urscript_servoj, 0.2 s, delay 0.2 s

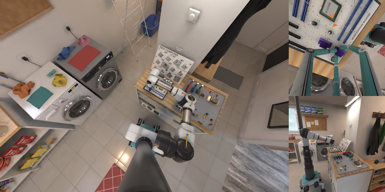R joints 70 7 -83 92 71 -93 -83, 524 127 38, -2 3 -100, -97 24 3, 16, tips 0 -6 193, 17 6 199, -17 6 199. Torso joints 421. Base. Camera 36 15 1060, 33 14 -93, 37 -93 0
servoj([1.2165, 0.1306, -1.4554, 1.6048, 1.2327, -1.6167, -1.4548])
rq_move(232)
set_thumb([0.000, -0.006, 0.193])
set_index([0.017, 0.006, 0.199])
set_middle([-0.017, 0.006, 0.199])
set_torso([0.421])
set_base([0.000, 0.000, 0.0000])

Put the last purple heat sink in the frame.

servoj([1.2358, 0.1346, -1.4345, 1.6315, 1.2606, -1.6464, -1.4387])
rq_move(214)
set_thumb([0.000, -0.018, 0.197])
set_index([0.019, 0.010, 0.199])
set_middle([-0.019, 0.010, 0.199])
set_base([0.000, 0.000, 0.0001])
